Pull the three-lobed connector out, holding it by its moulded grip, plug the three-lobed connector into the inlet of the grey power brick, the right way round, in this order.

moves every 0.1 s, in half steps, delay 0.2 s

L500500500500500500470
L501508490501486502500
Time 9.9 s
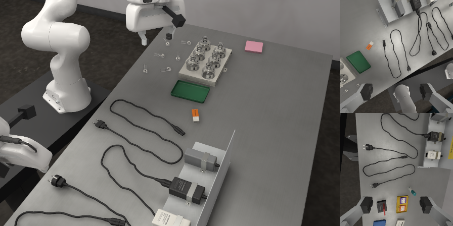C545 R416655362528595514591478466080e285600381 L485651472498594467425477438080e412626581

L499520471505464505500
L497532448506440508500
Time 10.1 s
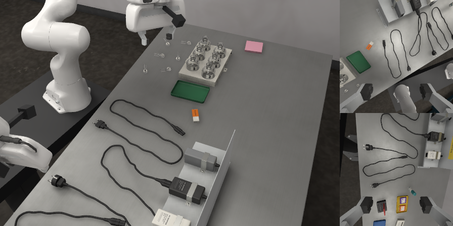C545 R416655362528595514591478466080e285600381 L485651472499594467426477437080e412626581

L496542433506420510500
L498550427504410509500
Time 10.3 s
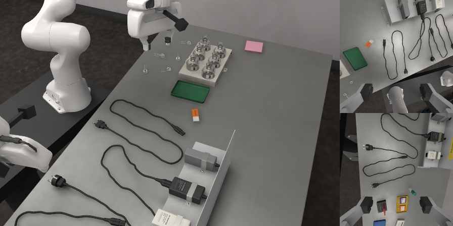C545 R416655362528595514591478466080e285600381 L485653467501595469439476424070e411623578

L499552423502406509500
L499552423500404506500
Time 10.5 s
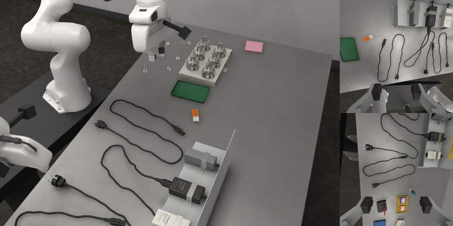C545 R416655362528595514591478466080e285600381 L485658460507596473468476408050e408616571

L497552423497404503500
L497552421494406500500
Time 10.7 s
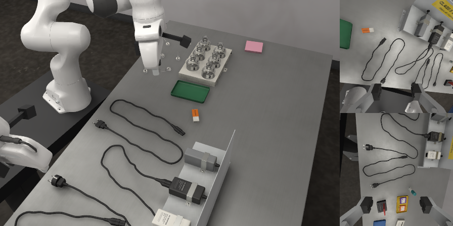C545 R416655362528595514591478466080e285600381 L485664451512597477504477403050e405609561

L499550423490406499500
L499550423488408497500
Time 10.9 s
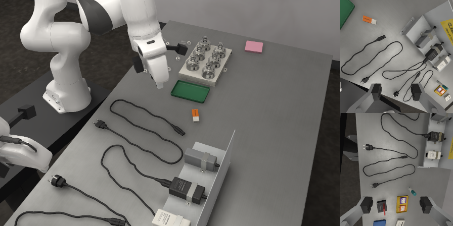C545 R416655362528595514591478466080e285600381 L484670443519597482539476411050e402604549

L498548425487410495500
L498548425485412492500
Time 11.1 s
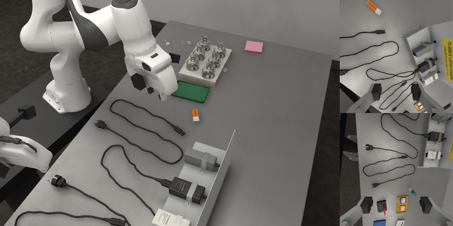C545 R416655362528595514591478466080e285600381 L484675435524596486568473432050e400602537

L497546429482414491500
L497546429480418489500
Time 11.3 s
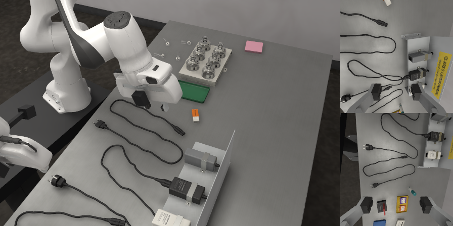C545 R416655362528595514591478466080e285600381 L484679429528595490583470453050e400601525

L497544429478418488500
L497546429477418486500
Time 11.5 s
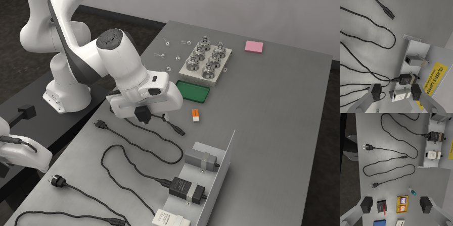C545 R416655362528595514591478466080e285600381 L484684421534594495593466485050e399602515

L497546429475418483500
L497546429473420483500e486538408
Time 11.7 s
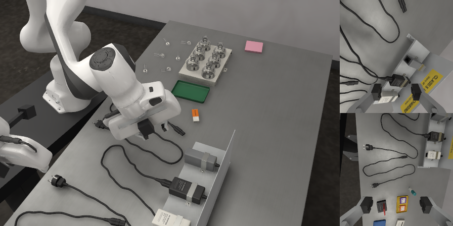C545 R416655362528595514591478466080e285600381 L483690411540592500589462526050e400604506

L496540435475432483500
L497530448479446484500
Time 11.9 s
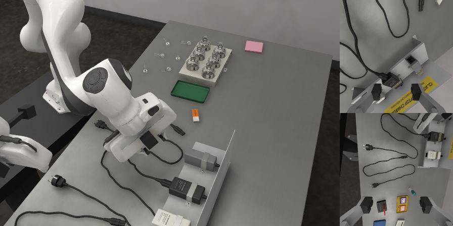C545 R416655362528595514591478466080e285600381 L483696404545589505573460556050e400607496

L500520467485464488500
L501514480489478493500
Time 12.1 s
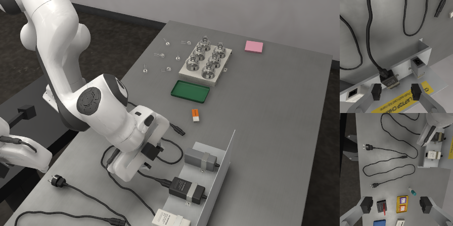C545 R416655362528595514591478466080e285600381 L483700397548587509554463575050e397612487

L499506489493488496500
L500504494
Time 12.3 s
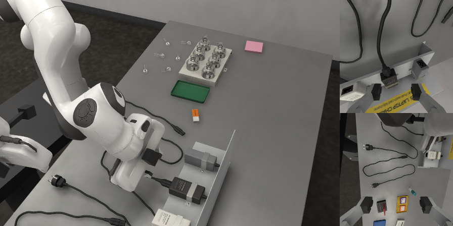C545 R416655362528595514591478466080e285600381 L483702394550586510543465583050e396615482

L499500498500500498500
L500500500
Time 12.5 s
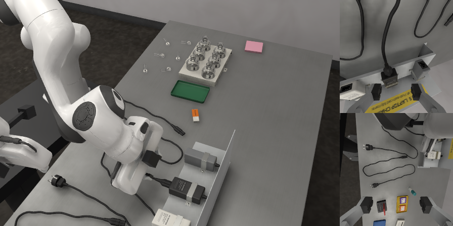C545 R416655362528595514591478466080e285600381 L483702393551585510539466586050e396616480

L500500500500500500500
hold
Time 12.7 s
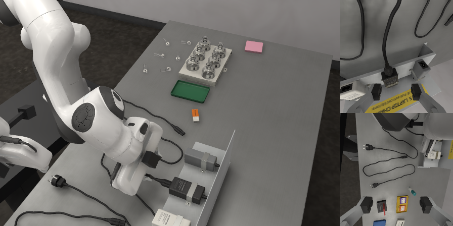C545 R416655362528595514591478466080e285600381 L483703393551585511539466586050e396616480

L502500500502500500500
L503506495511498499500
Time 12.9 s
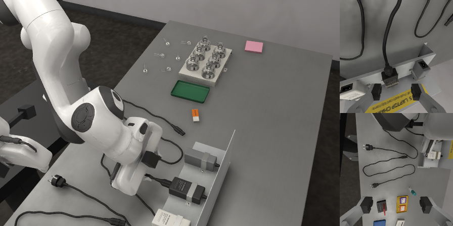C545 R416655362528595514591478466080e285600381 L483703393551585511539466586050e396616480

L507514489521496497500
L510524484532492496500
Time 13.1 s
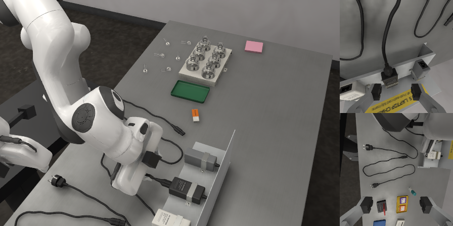C545 R416655362528595514591478466080e285600381 L483703393551585512538465585050e396616480

R500500500 L513526481541490494500
L514530479545490493500
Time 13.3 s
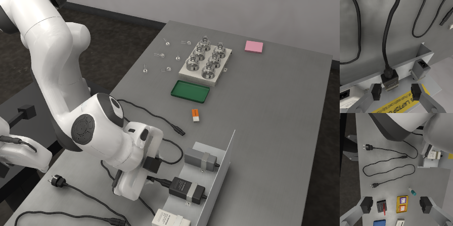C545 R416655362528595514591478466080e285600381 L484705391552583521536456582050e396619476

L513532481545490493490
L517532490536492495500
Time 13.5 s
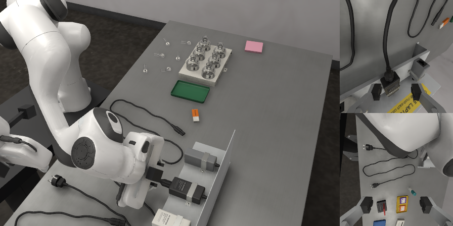C545 R416655362528595514591478466080e285600381 L485707389553577536532443575050e396626468

L519532499528494495500
L520524509516496496500
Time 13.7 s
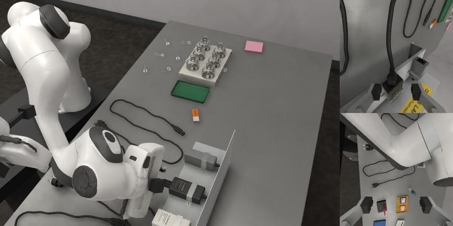C545 R416655362528595514591478466080e285600381 L487711387553569550528431566050e397637460

L515520512
L512510511500500500500
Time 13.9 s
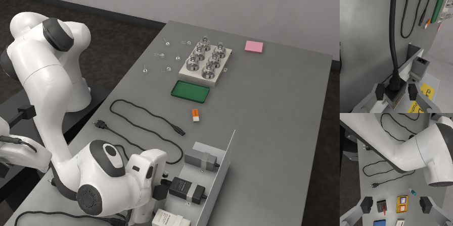C545 R416655362528595514591478466080e285600381 L488713387553565555527426561040e400645456

L506508508
L503504503
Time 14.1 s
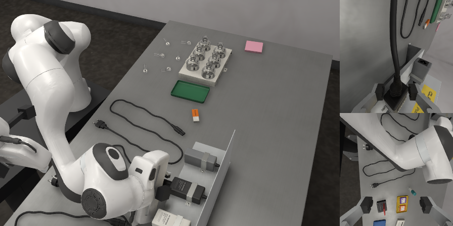C545 R416655362528595514591478466080e285600381 L491716389553563557526424560040e400647455

L501502502500500500460
hold
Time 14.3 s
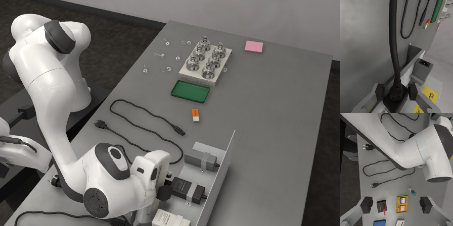C545 R416655362528595514591478466080e285600381 L491717389553563557526424560040e401646455

hold
hold
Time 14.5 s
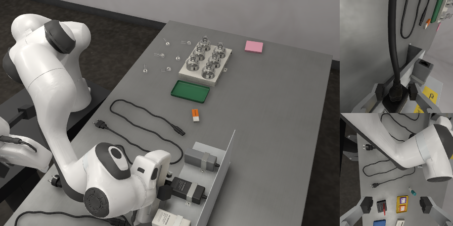C545 R416655362528595514591478466080e285600381 L491717390553563557526424560040e401646455

hold
hold
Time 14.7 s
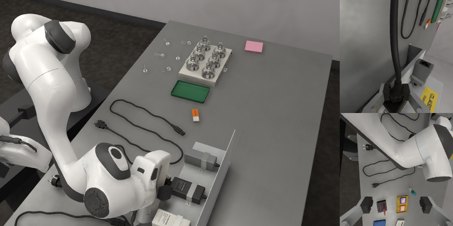C545 R416655362528595514591478466080e285600381 L491717390553563557526424560019e401646455

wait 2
L496500501
L489500501
L485500502
L481500503
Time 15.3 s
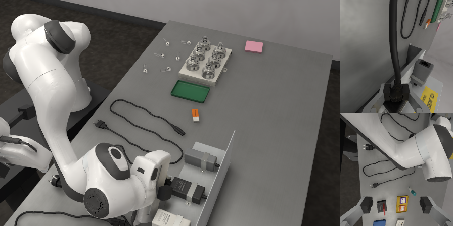C545 R416655362528595514591478466080e285600381 L491717390553563557526424560018e401646455

L481500503
L483500502
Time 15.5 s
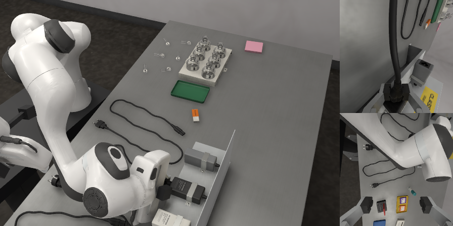C545 R416655362528595514591478466080e285600381 L491717390553563557526424560019e400646455

L489500501
L494500500
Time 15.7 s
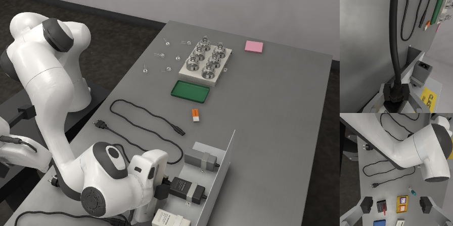C545 R416655362528595514591478466080e285600381 L489717391553563557526424560019e399645455

L496500501
L495500503
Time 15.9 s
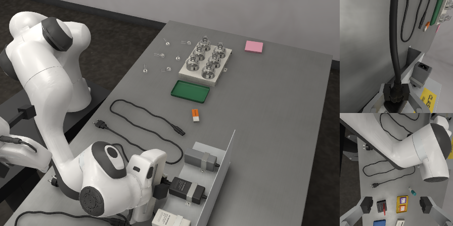C545 R416655362528595514591478466080e285600381 L488717391552563557526424560019e399644456

L488500507
L483500510498500500500
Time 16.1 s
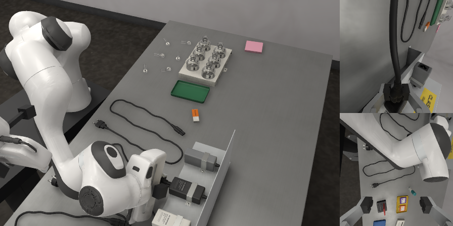C545 R416655362528595514591478466080e285600381 L488717391553563557526424560019e399644456

L475500516488500505500
L473500524474500512500
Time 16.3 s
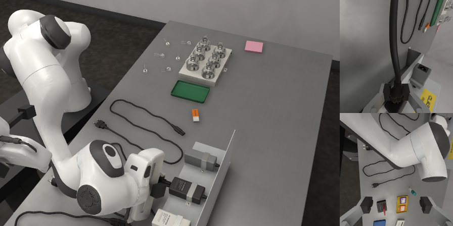C545 R416655362528595514591478466080e285600381 L486717392553563557526424560019e398643456

L486500530461500517500
L501502529451500521500
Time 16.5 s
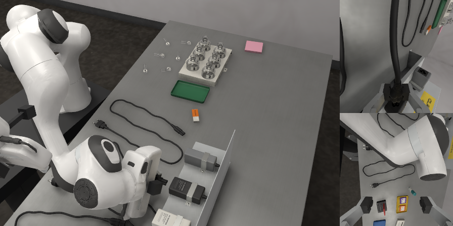C545 R416655362528595514591478466080e285600381 L484717394551567553528428564019e396639458

L511502530448500524500
L512500526448500524500
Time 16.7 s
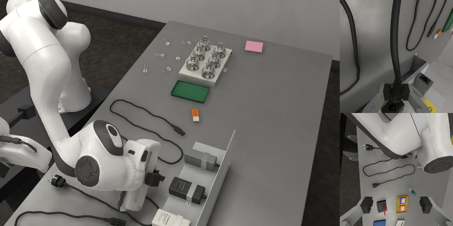C545 R416655362528595514591478466080e285600381 L482717397547578542532441574019e396630464

L512500524448500524500
L512500524447500524500
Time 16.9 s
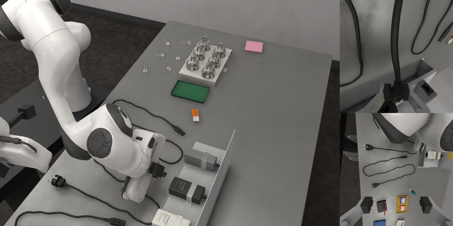C545 R416655362528595514591478466080e285600381 L484718400539588525536460584019e399623472

L512498524447500524500
L512498524448500524500
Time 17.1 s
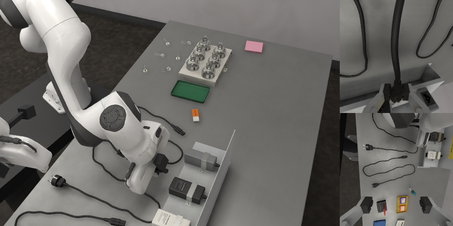C545 R416655362528595514591478466080e285600381 L485718402531595508539480590019e402617479

L514498524449500522500
L516498527449498522500
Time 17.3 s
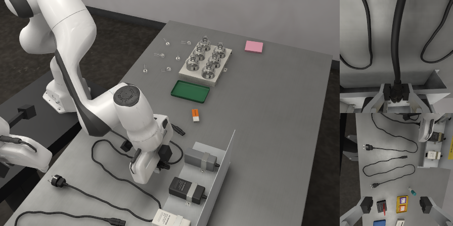C545 R416655362528595514591478466080e285600381 L486717405523597489540501592019e405614486

L514498526449498522500
L512498524451500521500e540494545
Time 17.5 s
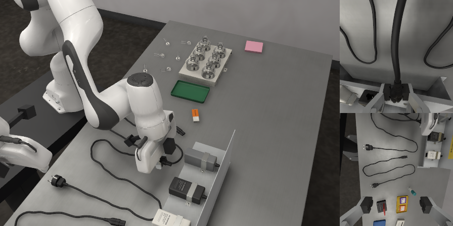C545 R416655362528595514591478466080e285600381 L487717407515594470539522589019e408612491

L510498519460500519500e536498538
L510496517467500516500
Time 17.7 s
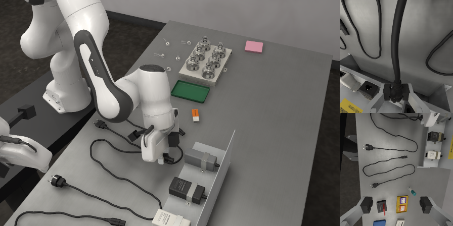C545 R416655362528595514591478466080e285600381 L488717410508588453536542583019e412611495

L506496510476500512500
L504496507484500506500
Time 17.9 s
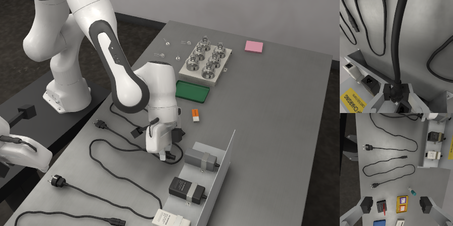C545 R416655362528595514591478466080e285600381 L489717412503580441533555576019e416610500

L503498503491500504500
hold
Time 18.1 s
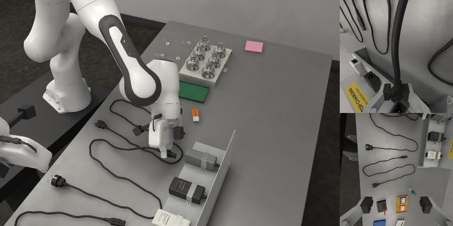C545 R416655362528595514591478466080e285600381 L490717413500575434531563572019e417610501

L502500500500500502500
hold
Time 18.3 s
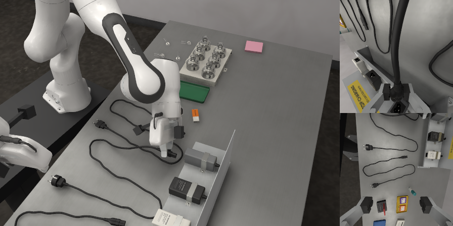C545 R416655362528595514591478466080e285600381 L490716414499574432530565570020e418610502

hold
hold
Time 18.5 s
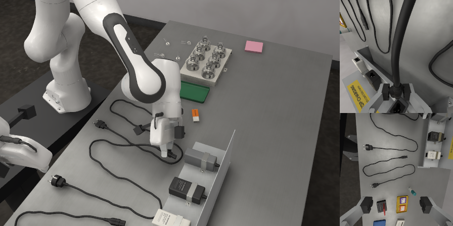C545 R416655362528595514591478466080e285600381 L490716414499574432530565570022e418610502

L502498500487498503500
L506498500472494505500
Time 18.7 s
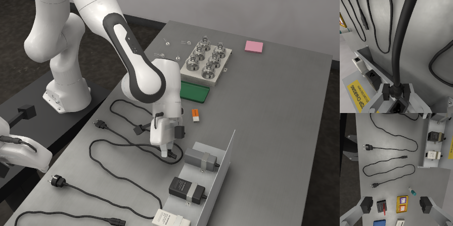C545 R416655362528595514591478466080e285600381 L490716414499574432530565570021e418610502

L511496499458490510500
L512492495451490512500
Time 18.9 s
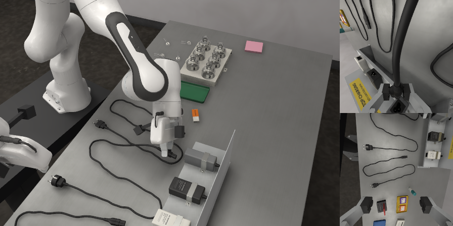C545 R416655362528595514591478466080e285600381 L491716414499569428528570566021e418610502

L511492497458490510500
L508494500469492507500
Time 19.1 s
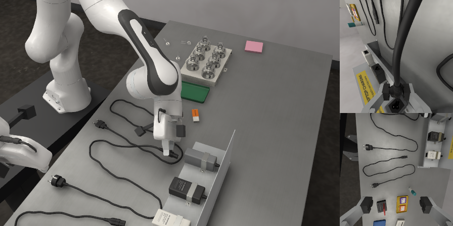C545 R416655362528595514591478466080e285600381 L492715413500556417523581554021e420611504

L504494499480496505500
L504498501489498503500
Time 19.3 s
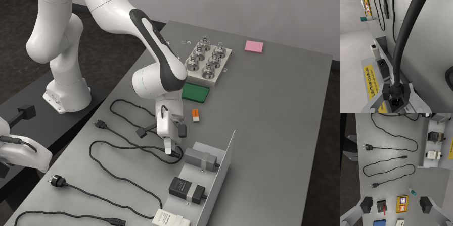C545 R416655362528595514591478466080e285600381 L493715413501544410518588543021e423612505

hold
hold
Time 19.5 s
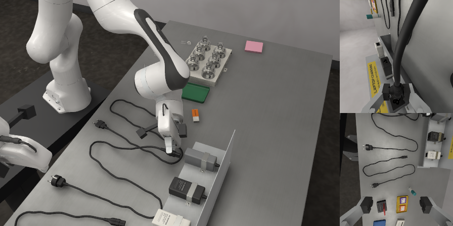C545 R416655362528595514591478466080e285600381 L493714413501538407516591538021e424612505

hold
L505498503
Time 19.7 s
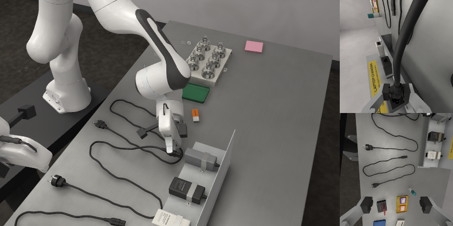C545 R416655362528595514591478466080e285600381 L494714413502537407516592537021e424612505

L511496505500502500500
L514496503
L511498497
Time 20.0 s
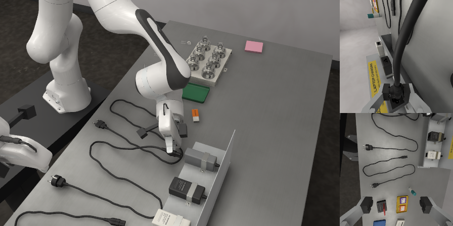C545 R416655362528595514591478466080e285600381 L494714413502537407516592537021e424612505

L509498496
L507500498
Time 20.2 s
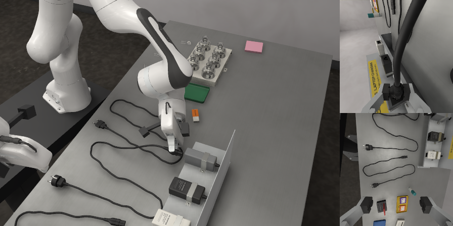C545 R416655362528595514591478466080e285600381 L495714414501537407516592537021e425613506

L507502498
L505500495
